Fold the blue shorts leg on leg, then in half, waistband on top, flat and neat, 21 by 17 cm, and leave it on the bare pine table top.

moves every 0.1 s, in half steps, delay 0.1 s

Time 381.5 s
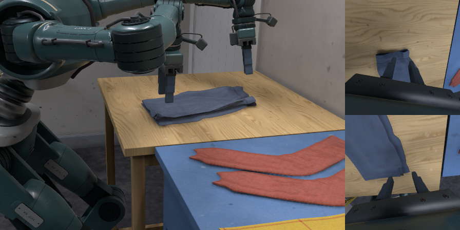C520 R498586518497600507531507405050e487537441 L558581569512598482491483402034e494529626

R504484501 L492490514497518497500
hold
hold
L501500498500500500500
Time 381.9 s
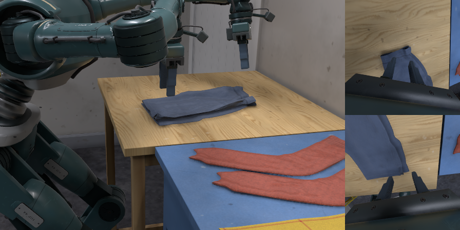C520 R499583519498600505531506405050e488535443 L557579572512597478477481405034e492529630

R500502500
R499504502498500499500
R497508501
R497512503498500499500
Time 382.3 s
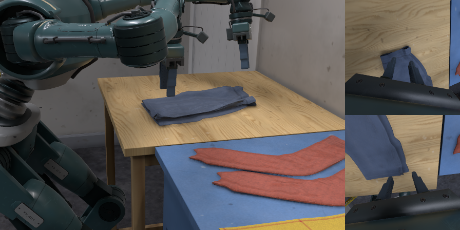C520 R499583519498600504531505405050e488535443 L557579572512597478477481405034e492529630

R494518504498500499500
R493524506496500499500
R492526505496500499500
R492528503
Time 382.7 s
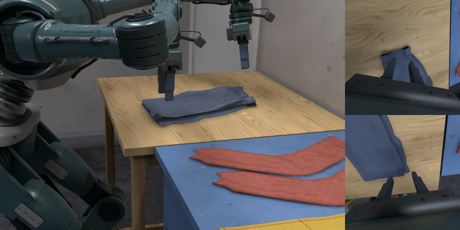C520 R498587520499600503531503405050e489537444 L557579572512597478477481405034e492529630

R495530502498500499500
R495530502496500499500
R495528502e504506506
R495528502e502504505
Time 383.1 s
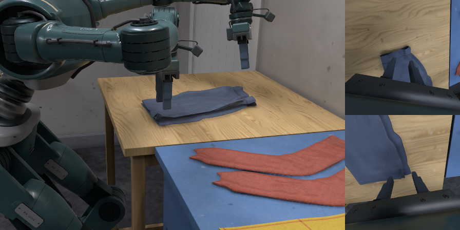C520 R496594520500600500531500405050e491540446 L557579572512597478477481405034e492529630

R496530499498500499500
R498530495
R499526491
R504520484
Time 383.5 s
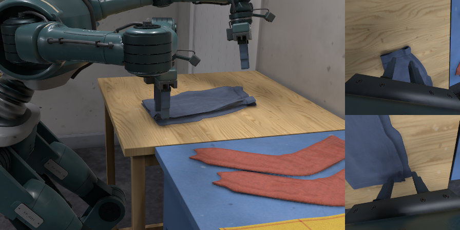C520 R495600520500600499531499405050e490542445 L557579572512597478477481405034e492529630

R506514479
R508506473
R509502471
R510500469
